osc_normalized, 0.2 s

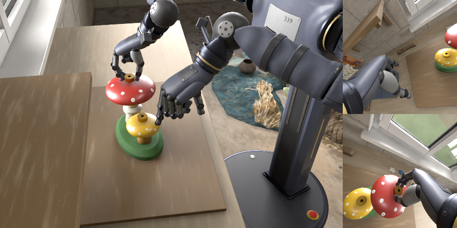R 540 -145 217, 2 1 -100, 72 -69 1, 25, tips 14 25 124, 24 66 125, 6 66 125, -10 42 60, -22 40 54. L 542 141 274, 0 0 -100, -98 18 0, 62, tips 15 7 124, 15 -97 126, 6 -43 74, -10 -40 66, -22 -39 60. Base. Camera 859 674 793, -38 -67 -64, -87 50 -1

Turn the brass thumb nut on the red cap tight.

[0.002, 0.001, -0.002, -0.013, -0.003, 0.349, 0.36, 0.002, -0.018, 0.000, -0.002, 0.016, 0.001, 0.000, 0.016, 0.002, 0.000, 0.000, 0.000, 0.000, 0.000, 0.000, 0.000, 0.000, 0.000, 0.000, 0.000, 0.000, -0.29, 0.000, 0.000, 0.000, 0.000, 0.000, 0.000, 0.000, 0.000, 0.000, 0.000, 0.000, 0.000, 0.000, 0.000, 0.000, 0.000, 0.000, 0.000]
